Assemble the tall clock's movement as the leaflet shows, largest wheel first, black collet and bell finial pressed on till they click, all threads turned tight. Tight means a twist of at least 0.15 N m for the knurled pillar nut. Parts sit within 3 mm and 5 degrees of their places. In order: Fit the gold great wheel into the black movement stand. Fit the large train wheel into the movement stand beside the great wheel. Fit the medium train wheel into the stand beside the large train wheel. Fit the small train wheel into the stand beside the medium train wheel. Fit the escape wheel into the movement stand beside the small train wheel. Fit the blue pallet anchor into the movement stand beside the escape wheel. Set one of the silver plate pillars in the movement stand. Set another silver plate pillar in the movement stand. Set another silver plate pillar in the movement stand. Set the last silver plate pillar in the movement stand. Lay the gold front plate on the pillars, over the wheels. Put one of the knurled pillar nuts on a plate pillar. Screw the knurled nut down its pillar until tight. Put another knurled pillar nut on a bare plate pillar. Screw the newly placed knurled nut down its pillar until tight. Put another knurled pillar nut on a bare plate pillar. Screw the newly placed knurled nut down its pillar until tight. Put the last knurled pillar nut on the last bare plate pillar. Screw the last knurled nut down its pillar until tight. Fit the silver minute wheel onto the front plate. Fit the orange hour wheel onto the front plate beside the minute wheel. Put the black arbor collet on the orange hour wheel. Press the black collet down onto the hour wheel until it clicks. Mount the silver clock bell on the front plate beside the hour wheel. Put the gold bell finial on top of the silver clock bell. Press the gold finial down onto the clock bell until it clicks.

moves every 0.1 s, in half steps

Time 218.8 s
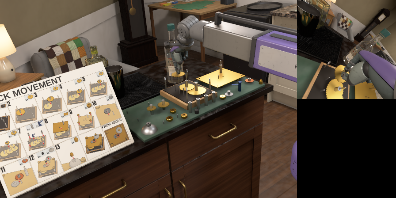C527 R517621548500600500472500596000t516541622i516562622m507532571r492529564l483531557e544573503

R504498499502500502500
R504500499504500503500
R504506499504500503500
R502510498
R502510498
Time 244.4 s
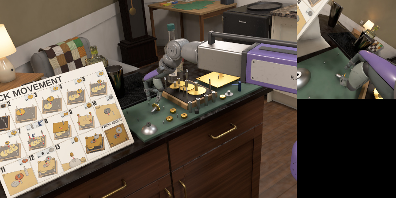C527 R489633510491599489422500562009t515528622i515567623m506536587r492531578l482532570e535583483

R522512524470502523500
R522512524470504523500
R522512524471504526500
R523512522472504524500
R523512522474502524500
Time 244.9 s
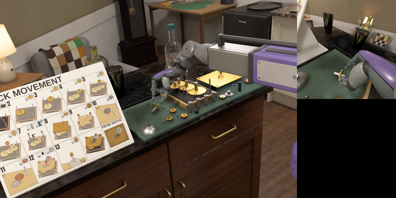C527 R493636515470589465424500565009t515528622i515567623m506536587r492531578l482532570e546591496

R521512520476502520500
R516508513481502515500
R511504508488502510500
R508502503493500505500
hold
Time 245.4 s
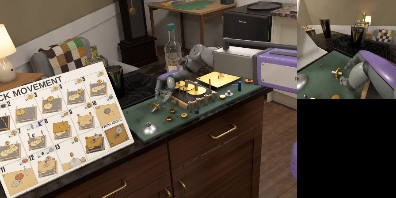C527 R496637518461580455424500565009t515528622i515567623m506536587r492531578l482532570e553597504

R502498500498500502500
hold
hold
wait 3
R499506494
R496516489500498500500
